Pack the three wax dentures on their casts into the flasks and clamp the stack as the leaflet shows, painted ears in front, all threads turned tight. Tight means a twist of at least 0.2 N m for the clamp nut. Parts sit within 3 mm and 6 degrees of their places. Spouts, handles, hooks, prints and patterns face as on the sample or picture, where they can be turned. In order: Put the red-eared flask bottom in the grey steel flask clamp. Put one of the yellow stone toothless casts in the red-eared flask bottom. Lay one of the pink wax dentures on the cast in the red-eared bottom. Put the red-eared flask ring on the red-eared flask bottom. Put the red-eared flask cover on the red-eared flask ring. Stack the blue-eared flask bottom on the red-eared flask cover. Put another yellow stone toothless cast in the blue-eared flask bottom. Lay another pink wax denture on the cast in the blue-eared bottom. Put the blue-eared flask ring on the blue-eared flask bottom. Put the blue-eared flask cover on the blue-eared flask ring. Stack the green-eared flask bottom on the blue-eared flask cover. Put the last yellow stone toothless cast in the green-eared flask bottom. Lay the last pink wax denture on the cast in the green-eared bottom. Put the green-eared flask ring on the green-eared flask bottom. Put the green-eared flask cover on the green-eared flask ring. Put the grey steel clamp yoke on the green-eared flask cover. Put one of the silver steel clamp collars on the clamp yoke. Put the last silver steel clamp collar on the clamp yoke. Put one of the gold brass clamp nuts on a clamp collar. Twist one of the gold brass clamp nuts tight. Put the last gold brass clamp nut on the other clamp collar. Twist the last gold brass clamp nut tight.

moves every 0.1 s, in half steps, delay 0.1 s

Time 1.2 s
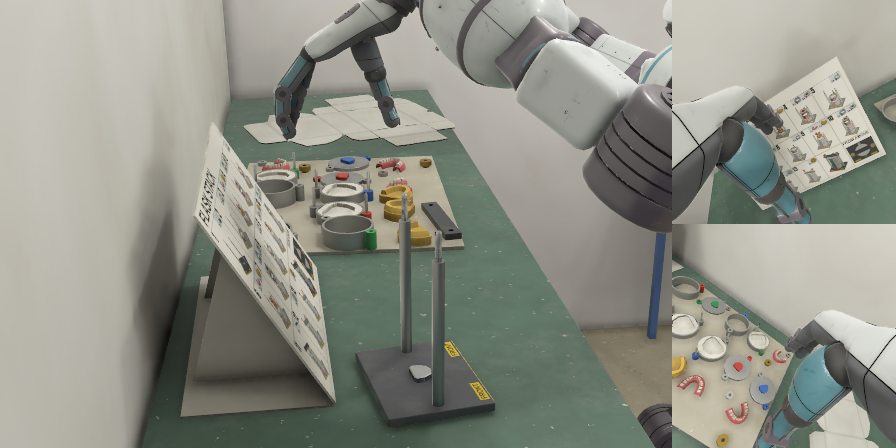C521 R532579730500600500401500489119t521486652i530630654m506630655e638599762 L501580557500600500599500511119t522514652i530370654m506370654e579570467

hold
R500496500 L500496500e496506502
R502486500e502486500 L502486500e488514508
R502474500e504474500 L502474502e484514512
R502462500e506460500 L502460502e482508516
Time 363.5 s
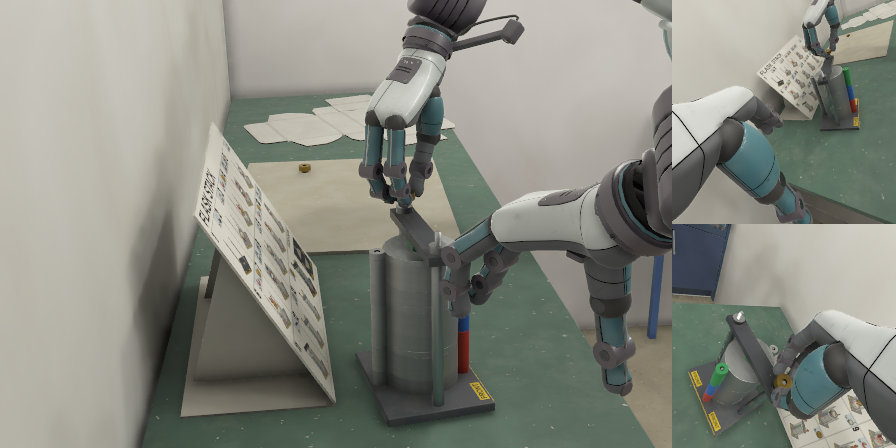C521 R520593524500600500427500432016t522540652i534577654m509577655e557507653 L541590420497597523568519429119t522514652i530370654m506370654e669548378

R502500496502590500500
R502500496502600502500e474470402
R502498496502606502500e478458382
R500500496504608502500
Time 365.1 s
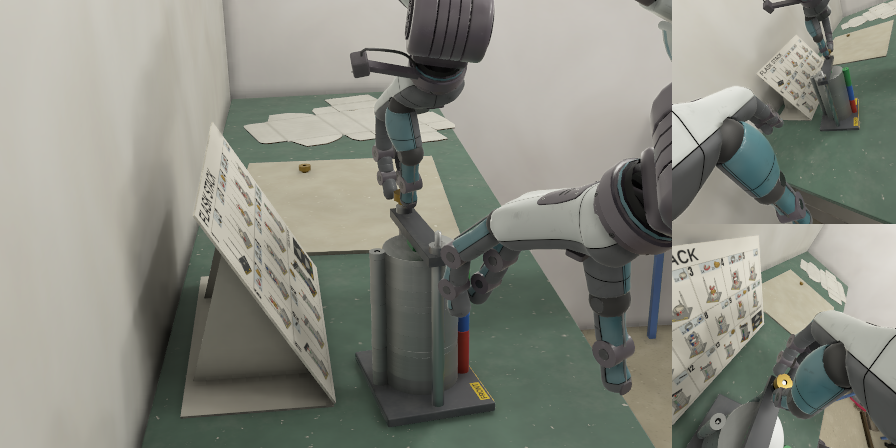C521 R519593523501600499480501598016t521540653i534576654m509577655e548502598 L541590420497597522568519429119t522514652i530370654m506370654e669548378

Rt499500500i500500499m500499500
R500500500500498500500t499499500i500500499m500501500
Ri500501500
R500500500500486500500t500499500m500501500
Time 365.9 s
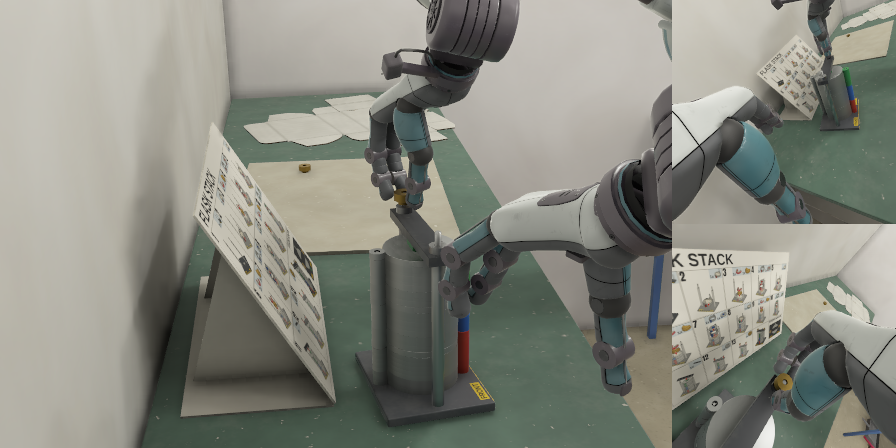C521 R519594523501600500449500586027t521535653i535581654m509583655e549500602 L541590420497597523568519429119t522514652i530370654m506370654e669548378

R502498504498394500500i499501501m500501500
R502500504498394500500t501499500m500499500e513502609
R502500504498392500500m500498500
R502500504498392500500e514528627
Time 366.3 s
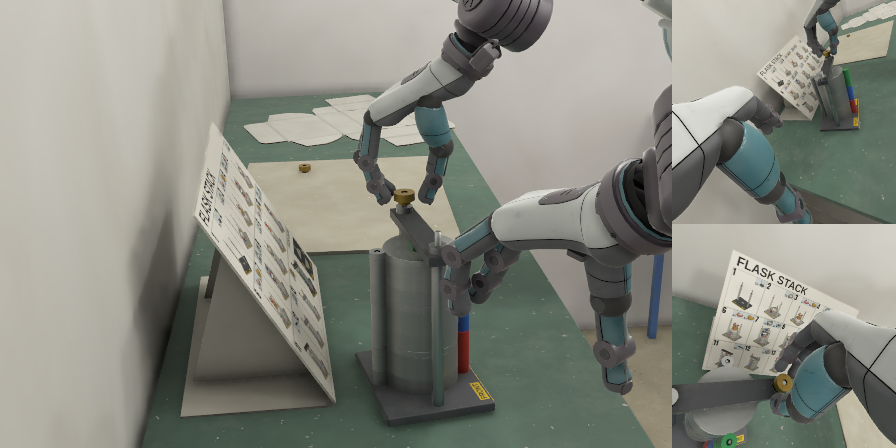C521 R520593523500600501404500527032t521532653i533584655m509585654e551499620 L541590420497597523568519429119t522514652i530370654m506370654e669548378

R503502506498394500500e516542627
R500500504496400500500e519544615
R498500504496410498500e521532590
R496498502496420498500e519524568
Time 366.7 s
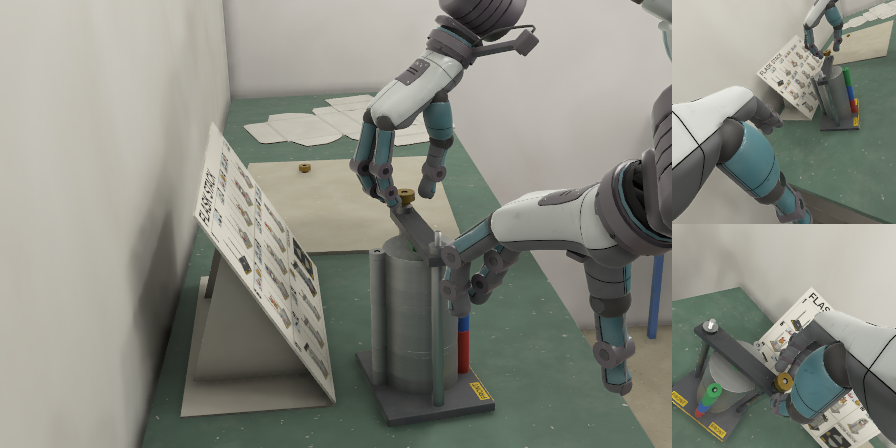C521 R520594524499600502411500454032t521532653i533584655m509584654e554506644 L541590420497597523568519429119t522514652i530370654m506370654e669548378

R498498502498428498500
R498502502498434498500
R496500500498438498500e497540532
R496502502498440498500e492542519
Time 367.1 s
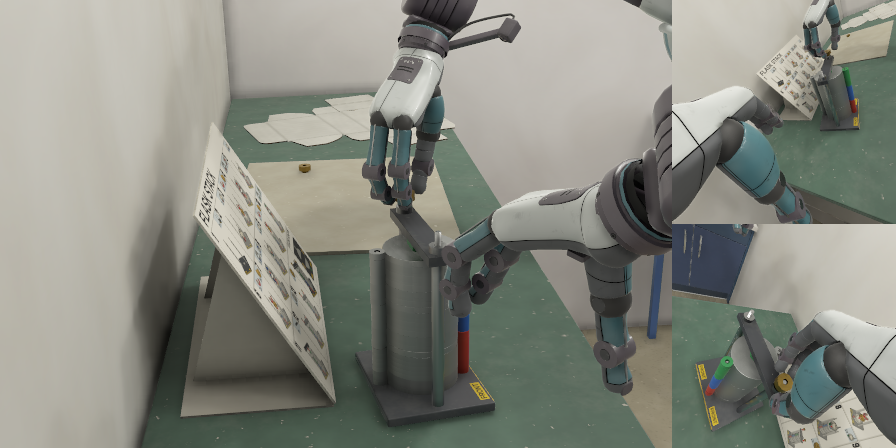C521 R520593524498600501446500416032t521532653i533584655m509584654e556511655 L542590420497597523568519429119t522514652i530370654m506370654e669548378

R496500500498440498500e487548515
R496502500500442496500
R496500500500442498500
R498502500500434498500e469580487
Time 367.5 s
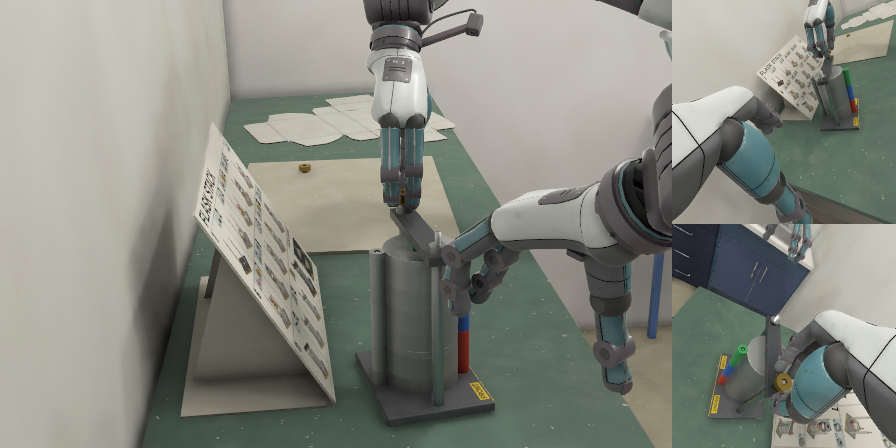C521 R519593525498600501487500401032t521532653i533584655m509584654e554521658 L542590420497597522568519429119t522514652i530370654m506370654e669548378

R498502500500426498500
R498500498500420498500e461570454
R496500498502408498500e459556434
R498500496502398498500
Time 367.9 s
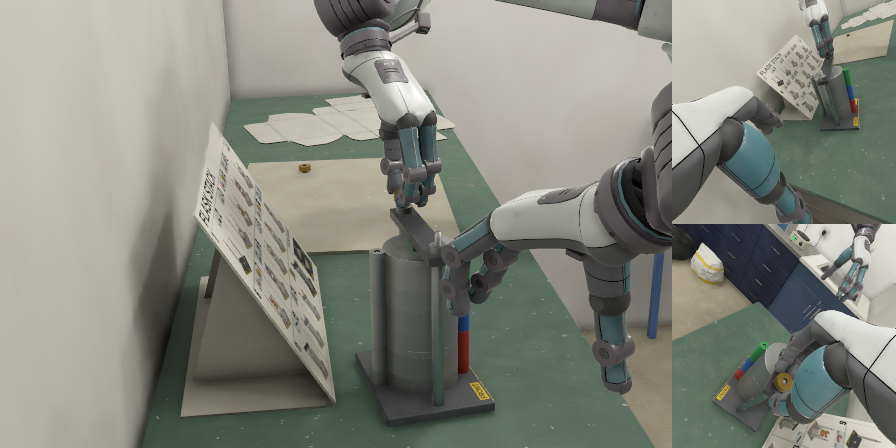C521 R519593525497600499541500409032t521532653i533584655m509584654e547537653 L541590420497597522568518429119t522514652i530370654m506370654e669548378

R497500494504394498500e457532394
R497504494504392498500e463518385
R497500494504392500500
R500500496504398500500e477502392
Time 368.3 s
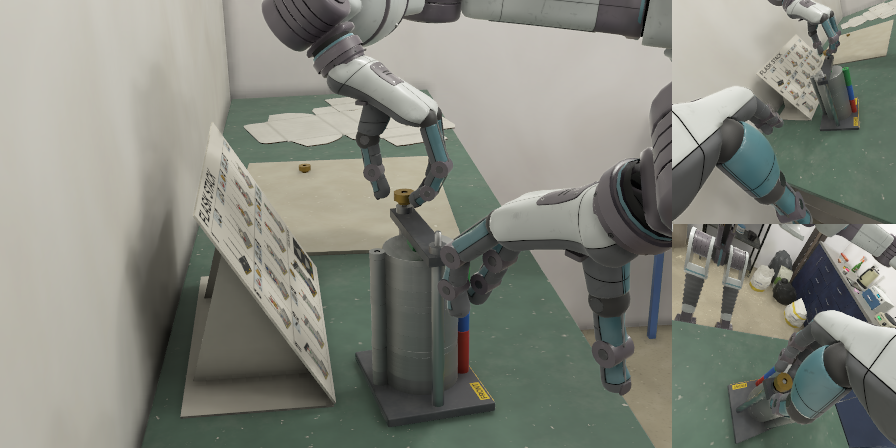C521 R518594524499600497593500464032t522532653i533584655m509584654e538545634 L541590420497597522568518429119t522514652i530370654m506370654e669548378

R502498498504416500500
R502498498504440500500e494476440
R500500500504470502500
R500498500504490502500
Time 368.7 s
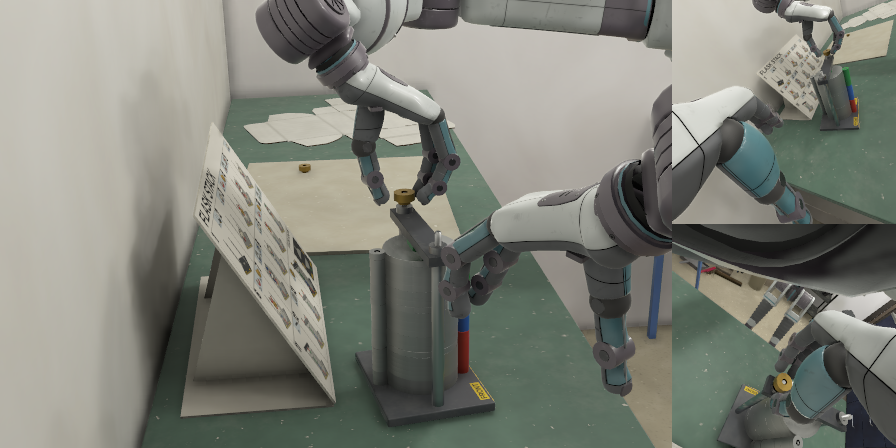C521 R518594524500600497599500517032t521532653i533584655m509584654e535545617 L541590420497597522568519429119t522514652i530370654m506370654e669548378

hold
hold
hold
Ri500499499
R500500500500502500500t500503500i500495499m500497500
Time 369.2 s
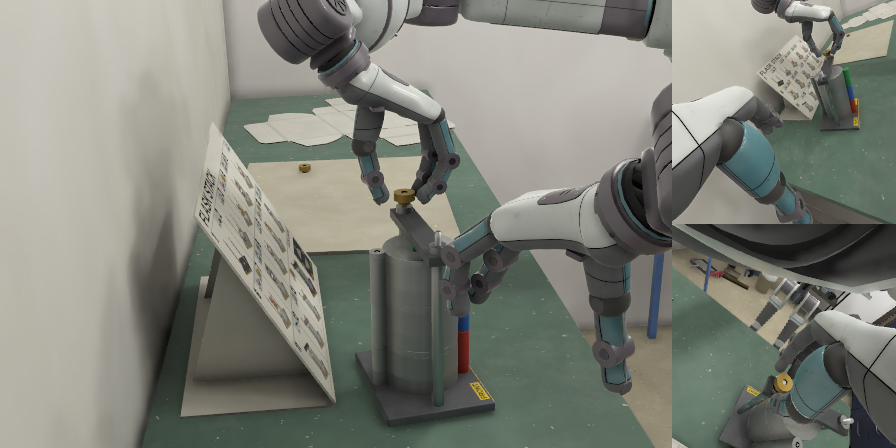C521 R518594524500600499598500519032t521532653i533584655m509584654e535543615 L541590420497597522568519429119t522514652i530370654m506370654e669548378

Rt500504500i500495500m500496500
R500500500500502500500t500504500m500495500
Rt500504500i500501500m500495500
Rt500503500m500495500
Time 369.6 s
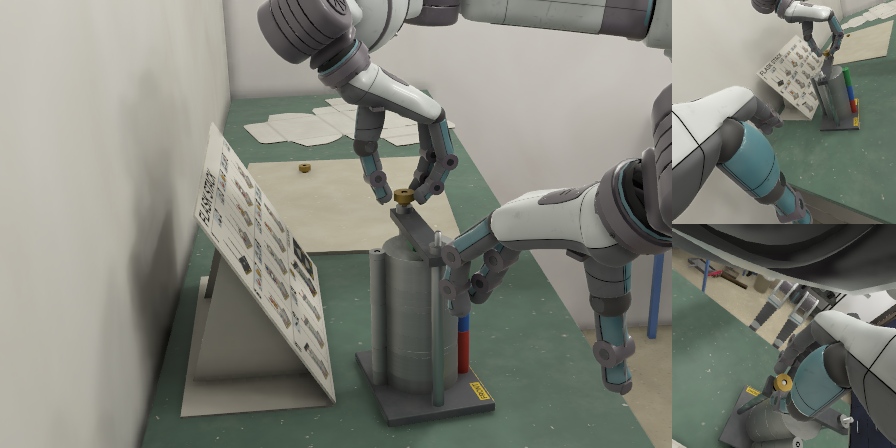C521 R519594524500600499598500517023t522536653i533579655m509580654e535543615 L541590420497597522568519429119t522514652i530370654m506370654e669548378

Rt500503500m500501500
Rt500504500m500501500
Rt500502499i500499500m500497499
Rt500505498i500497499m499494498
R500500500500504500500t500506498
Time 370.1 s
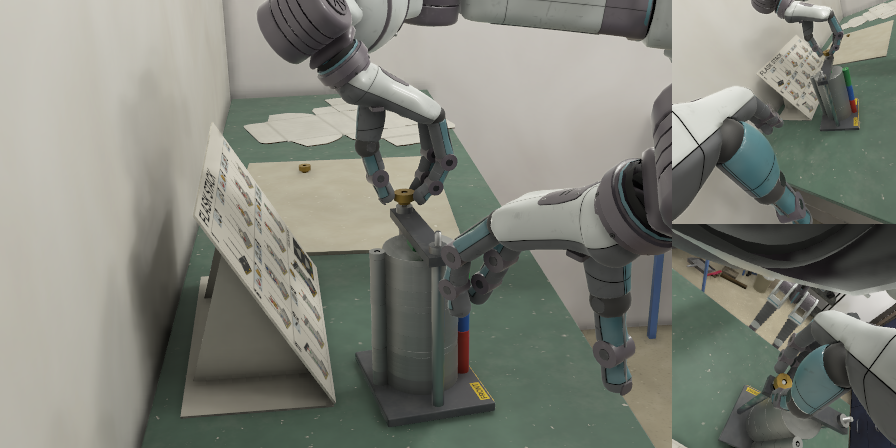C521 R518594524500600499598500517021t522539653i533581654m509579655e535543615 L541590420497597523568519429119t522514652i530370654m506370654e669548378

R500500502500520500500
R500500502500542500500t500507499i499497500m500495499e506496538
R500500504500572500500t501509498
R500500504498596500500t501511497i499496499m500494498e517494591
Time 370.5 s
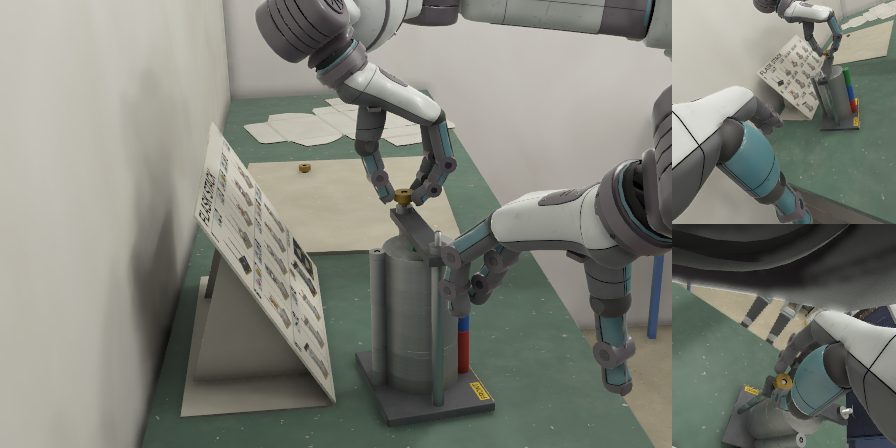C521 R519594524499600499600501502018t522539653i534579654m509577654e536543619 L541590420497597523568519429119t522514652i530370654m506370654e669548378

R500500504498606500500t501512496i499494498m500493497
R502500504498608500500t501514496m500492497e533482609
R502500504496608500500i499493498e541472611
R502500504496606500500t501514496e546456600
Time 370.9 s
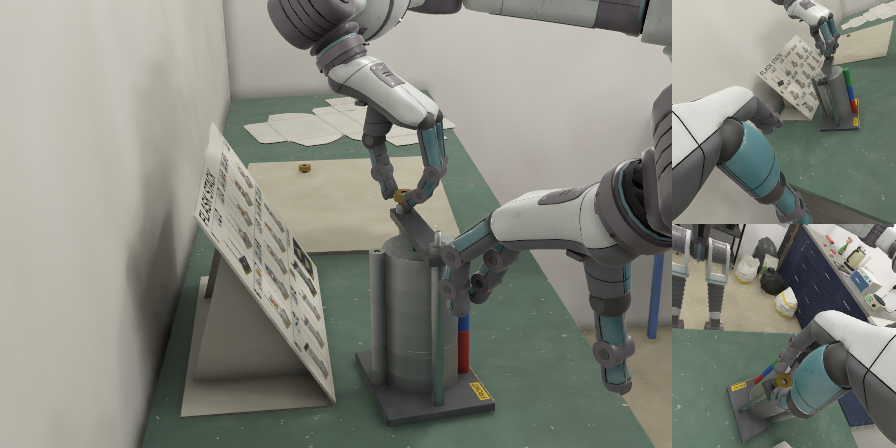C521 R519594524499600501576502435017t522540652i533579654m509577654e540541638 L541590420497597523568519429119t522514652i530370654m506370654e669548378

R504500504496598500500
R504500502496588500500e546428560
R504500502496578500500
R504498500498570500500
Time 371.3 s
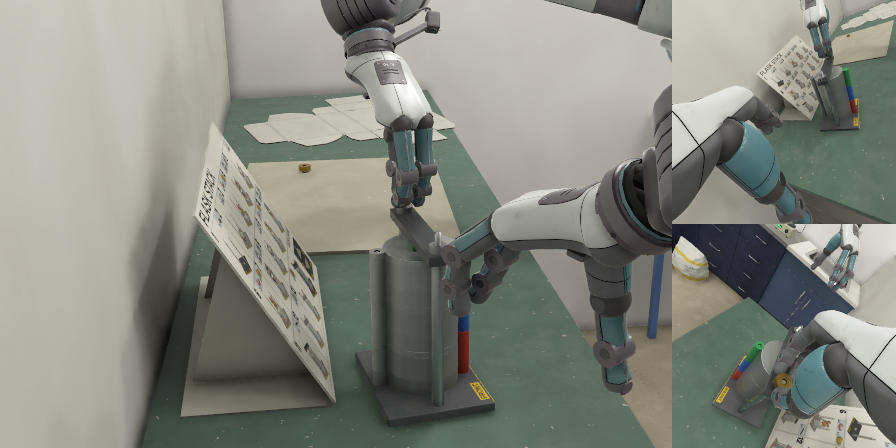C521 R519594524499600501515501401017t522541652i533579654m509577654e549529654 L541590420497597523568519429119t522514652i530370654m506370654e669548378

R504498500498562500500e536408498
R504498500498560502500
R504500500500558502500
R504500500500556502500e525426469
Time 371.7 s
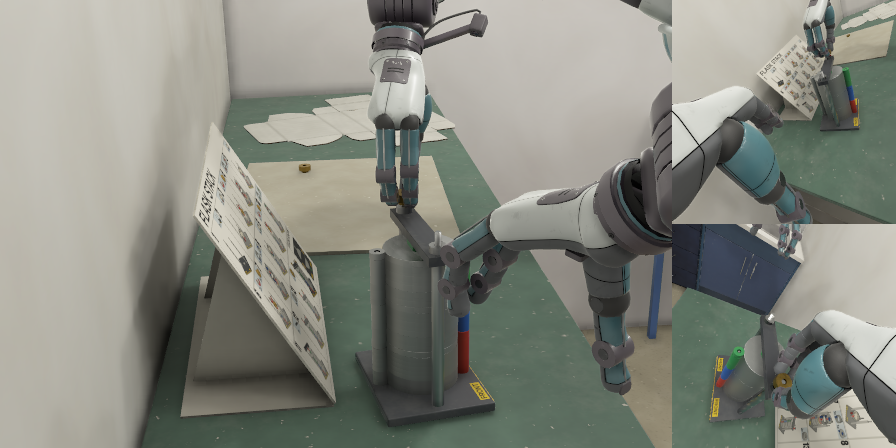C521 R519594524500600500468500405017t522541653i533579654m509577654e557510655 L541590420497597523568519429119t522514652i530370654m506370654e669548378

R504500500500556502500e506474481
R504500500500558500500e489512491
R502500498500568500500e469548489
R502500498500580502500e461548472
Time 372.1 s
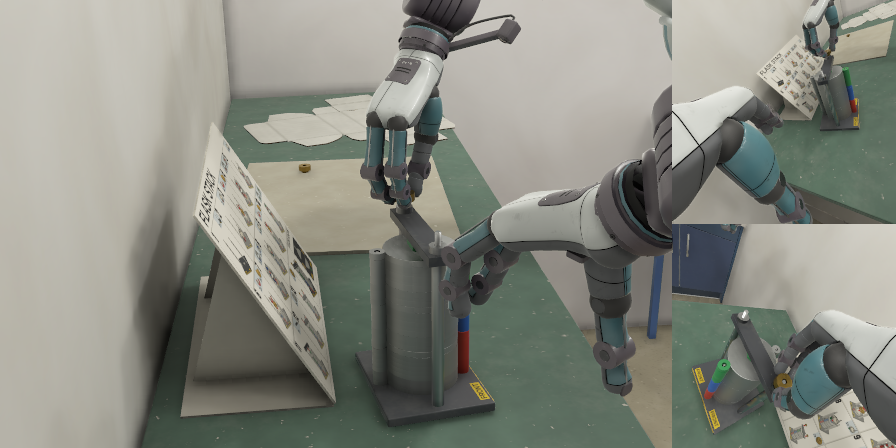C521 R520594524500600500432500427017t521541652i533579654m509577655e559502651 L541590420497597523568519429119t522514652i530370654m506370654e669548378

R502500496502590502500
R501500494502600502500e476468400
R501500494502606502500
R500500496502608502500e484464373
